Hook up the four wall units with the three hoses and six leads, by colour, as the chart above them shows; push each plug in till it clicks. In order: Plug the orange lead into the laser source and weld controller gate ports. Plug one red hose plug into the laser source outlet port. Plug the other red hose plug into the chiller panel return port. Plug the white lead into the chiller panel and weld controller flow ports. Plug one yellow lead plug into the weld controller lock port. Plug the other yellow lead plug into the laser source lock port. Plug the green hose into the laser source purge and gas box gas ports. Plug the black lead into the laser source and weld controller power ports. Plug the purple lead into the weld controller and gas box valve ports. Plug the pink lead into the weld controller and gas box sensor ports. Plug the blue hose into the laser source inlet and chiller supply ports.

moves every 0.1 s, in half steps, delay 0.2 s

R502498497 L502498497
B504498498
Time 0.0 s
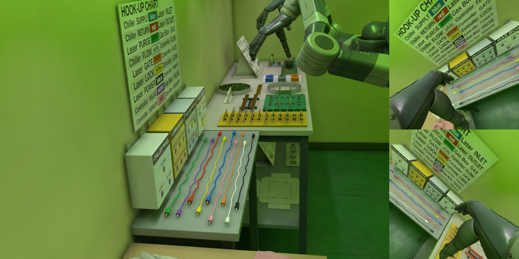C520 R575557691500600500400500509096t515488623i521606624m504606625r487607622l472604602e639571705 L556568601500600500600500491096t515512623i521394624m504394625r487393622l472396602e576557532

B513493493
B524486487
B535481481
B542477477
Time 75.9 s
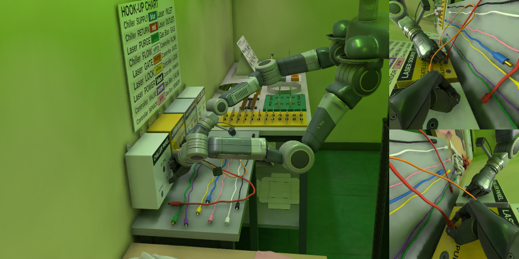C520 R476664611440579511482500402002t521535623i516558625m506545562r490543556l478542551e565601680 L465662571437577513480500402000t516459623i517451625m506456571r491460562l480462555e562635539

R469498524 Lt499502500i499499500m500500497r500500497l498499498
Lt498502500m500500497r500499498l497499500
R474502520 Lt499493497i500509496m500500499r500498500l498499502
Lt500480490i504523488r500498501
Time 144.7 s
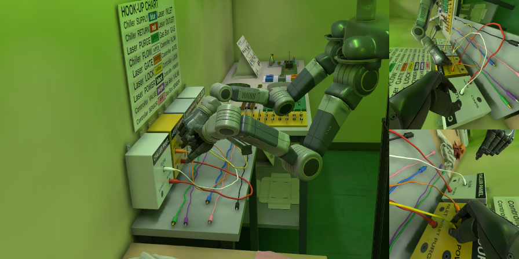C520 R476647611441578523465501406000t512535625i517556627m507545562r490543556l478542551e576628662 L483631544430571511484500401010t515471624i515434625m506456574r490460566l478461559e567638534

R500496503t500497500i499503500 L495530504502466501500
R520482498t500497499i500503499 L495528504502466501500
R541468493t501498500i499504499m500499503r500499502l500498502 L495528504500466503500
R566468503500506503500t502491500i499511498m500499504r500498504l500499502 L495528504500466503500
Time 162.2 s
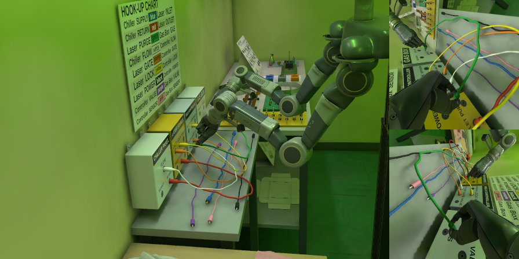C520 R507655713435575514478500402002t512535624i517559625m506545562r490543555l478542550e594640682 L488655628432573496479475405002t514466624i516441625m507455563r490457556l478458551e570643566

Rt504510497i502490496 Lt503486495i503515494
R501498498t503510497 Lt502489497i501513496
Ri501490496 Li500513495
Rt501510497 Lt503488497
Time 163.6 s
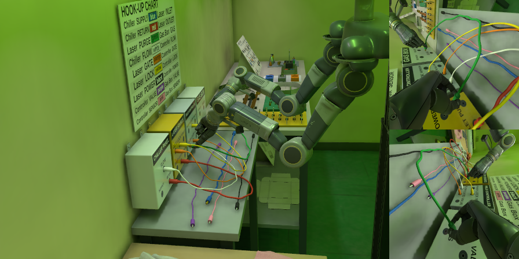C520 R507656713436575515478500402003t514534624i516560625m506545562r490543555l478542550e593639682 L488656628431573497478476405004t514467625i516442625m507455563r490457556l478458551e570643565

R493524499 L492522494500502500500
R493516499500500497500 L494516495500502500500t501486496
R496506499 L495506496
hold
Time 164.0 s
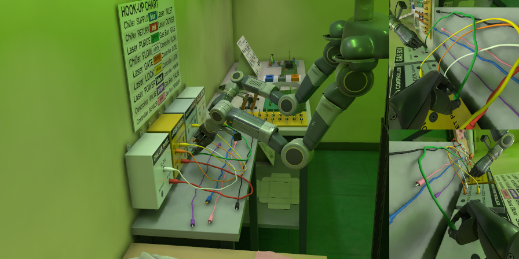C520 R505663713439578514479500402003t513535624i516560625m506545562r490543555l478542550e593638683 L486663626432574498477476406004t514467625i516442625m507455563r490457556l478458551e571644564

hold
hold
hold
hold
R501498496
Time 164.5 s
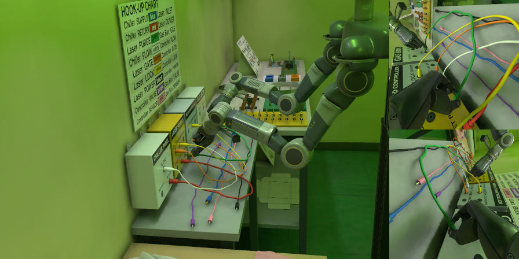C520 R505664713439578513479500402003t513535624i516560625m506545562r490543555l478542550e592638683 L485664626432574498477476406004t514467625i516442625m507455563r490457556l478458551e571644564

hold
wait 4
R500498500t502517494i502483493 L498498496t502480493i503519493
R498498503t502518494i503481493 L495498496t502478492i503520492
hold
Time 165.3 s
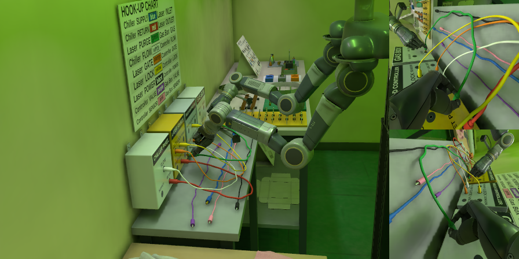C520 R504664713439578513479500402003t513535624i516560625m506545562r490543555l478542550e592638683 L485664626432574498477476406004t514467625i516442625m507455563r490457556l478458551e571644564

Rt502519494 Li504521491
hold
Rt503518493i502481492 L502498497
Rt504518493
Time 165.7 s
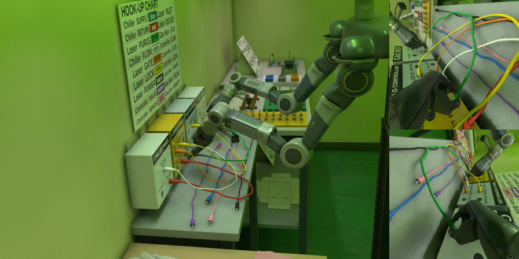C520 R504664714439578513479500402002t513535624i517560625m506545562r490543555l478542550e591637683 L484664626432574498477476406003t513466624i516442625m507455563r490457556l478458551e570643564

hold
hold
hold
L502498497
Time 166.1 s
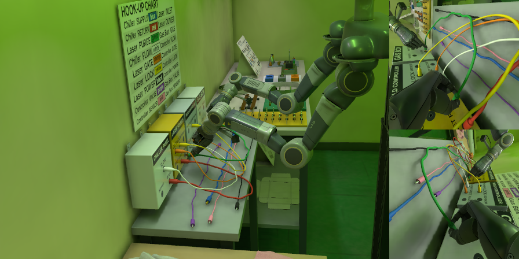C520 R504664714439578513479500402002t512535624i517560625m506545562r490543555l478542550e592637683 L484664625432574498477476406003t512466624i517442625m507455563r490457556l478458551e571643564

Lt505479492
hold
hold
L501500498
hold
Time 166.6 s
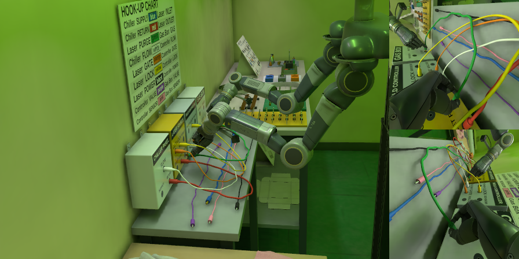C520 R504664714439578513479500402002t513535624i517560625m506545562r490543555l478542550e592637683 L484664625432574498477476406003t513466624i517442625m507455563r490457556l478458551e571643564

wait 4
L502496497
R502498501 L500496497
R499498502t505519493 L497496498
R496498502 L496498499
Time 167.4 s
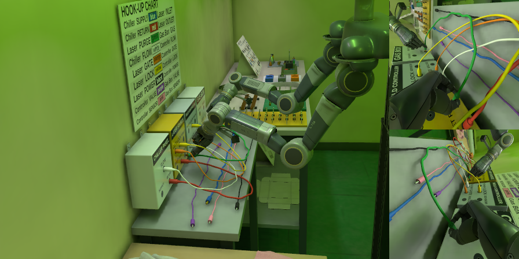C520 R504664714439578513479500402002t513535624i517560625m506545562r490543555l478542550e592637683 L484664625432574498477476406003t513466624i517442625m507455563r490457556l478458551e571643564

R494498501 L493498499
R492498501 L493498499t505479493
L496498499
Rt504521492i503479492 Lt506475490i504525488
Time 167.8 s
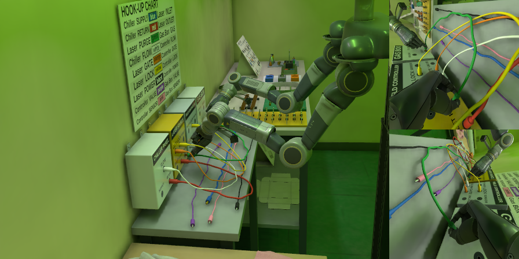C520 R503664714439578513479500402002t513535624i517560625m506545562r490543555l478542550e591636684 L483663625432574498477476406003t513466624i517442625m507455563r490457556l478458551e570643564

Rt505525490i504475489 Lt506471488i504529486
Rt505529487i504471486 Lt506467485i506532483
Rt506533484i505468483 Lt507463481i508535480
Rt507536481i507465480 Lt507459478i508538476
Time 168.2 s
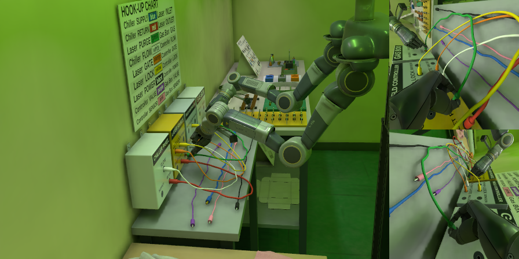C520 R502664714439578513479500402002t514535624i518559625m506545562r490543555l478542550e590636684 L483663626433574498476476406003t514466624i516442625m507455563r490457556l478458551e569642565

R497498500t508541476i509461475 L495498496t508457475i509541473
R490496500t508542475i509459474 L490500500t509456474i510542472
R483496499i509459473 L485502503i510543471
R482498501 L482500501i510544470
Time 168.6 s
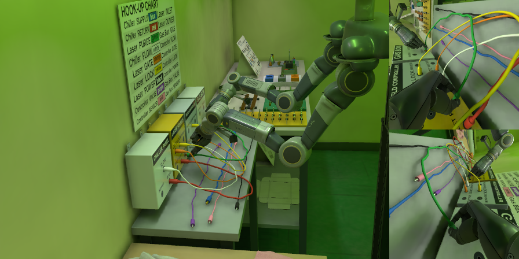C520 R502664714439579513479500402001t513536623i516559625m506545562r490543555l478542550e590636684 L483663626433574498476476406002t514465624i516442625m507455563r490457556l478458551e569642565

R483500502 L481500498t507458476
R480498502 L480500497
R478498506 L474500498t505460476i511546469
R475500506t505538477i509456472 L471502498
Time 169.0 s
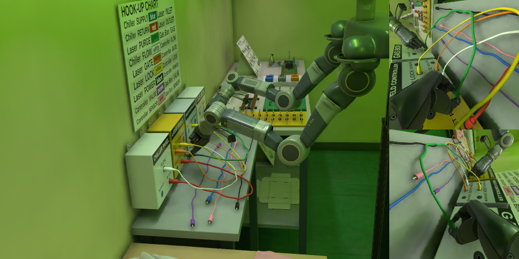C520 R501664714440579513479500402000t515538623i516561625m506545562r490543555l478542550e589634685 L481664626433574498476476406001t517463623i516439625m507455563r490457556l478458551e567641565

R473500509 L467502497t504459475i510546471
R470502510t505539476 L464502497
R468502508 L464504497
R467504510 L463506499
